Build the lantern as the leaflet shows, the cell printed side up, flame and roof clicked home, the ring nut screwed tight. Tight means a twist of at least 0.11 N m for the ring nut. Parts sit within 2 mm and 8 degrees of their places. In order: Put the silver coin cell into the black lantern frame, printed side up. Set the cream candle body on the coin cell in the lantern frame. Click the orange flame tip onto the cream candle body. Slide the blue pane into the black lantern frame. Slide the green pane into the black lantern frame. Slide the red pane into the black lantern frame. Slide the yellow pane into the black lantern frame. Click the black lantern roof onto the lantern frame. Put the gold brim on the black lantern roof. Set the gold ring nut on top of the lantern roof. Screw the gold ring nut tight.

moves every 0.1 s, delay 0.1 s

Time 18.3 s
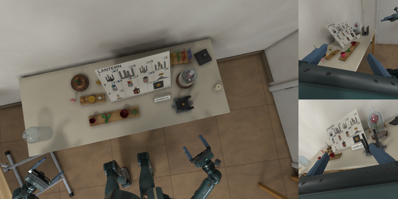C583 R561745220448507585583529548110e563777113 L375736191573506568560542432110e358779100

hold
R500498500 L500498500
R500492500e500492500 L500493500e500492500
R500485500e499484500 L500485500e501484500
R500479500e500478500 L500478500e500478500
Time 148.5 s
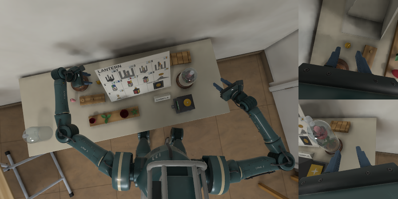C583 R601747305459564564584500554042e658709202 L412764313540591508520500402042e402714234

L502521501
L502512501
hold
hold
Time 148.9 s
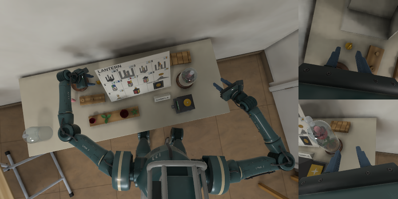C583 R601747305459564565584500554042e658709202 L412774313540591508520500402042e403717234

hold
hold
L503507500
L507515500
L510521500500501501500
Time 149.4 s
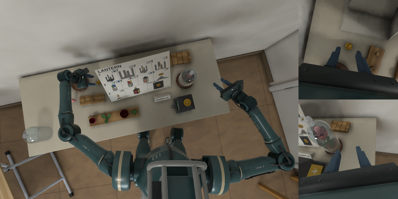C583 R601747305459564565584500554042e658709202 L413776313540591508520500402042e403718234

L510523500500502501500
L508521500
L506517501
L504513501
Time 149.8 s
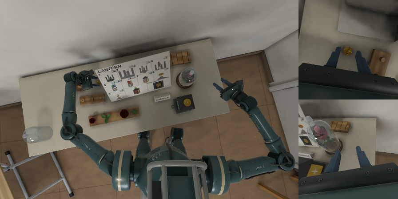C583 R601747305459564565584500554042e658709202 L417785313539592507518500402042e404721235

L503510500
L501506500
hold
hold
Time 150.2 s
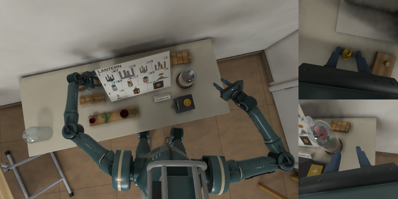C583 R601747305459564565584500554042e658709202 L418789314540592508518500402042e405723235

L501500500500500500494
hold
L500500500500500500494
L499500500500500500494
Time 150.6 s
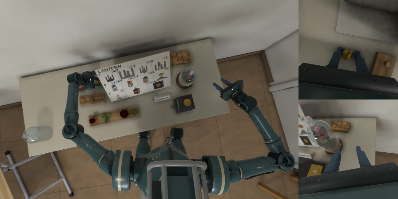C583 R601747305459564565584500554042e658709202 L418789314540592508518500402036e405723235

L500499500500500500494
L500499500500500500494
L500500500500500500494
hold
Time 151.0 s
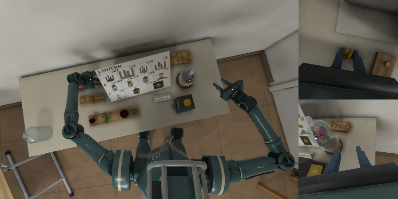C583 R601747305459564565584500554042e658709202 L418789314540592508518500402025e405723235

L500499500
L500493500500500500494
L500487500
L500485500
